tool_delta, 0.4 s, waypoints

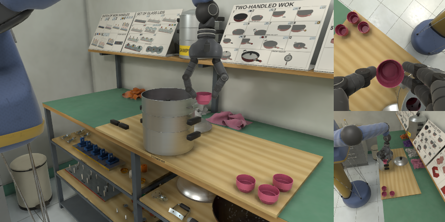R 126 205 840, -2 98 -20, -99 1 16, 47, tips 0 -36 177, 15 34 178, -15 34 178. Camera 473, 0 31 95, 100 0 0

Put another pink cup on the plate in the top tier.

R463612471503501482497t500502500i500499500m500499500
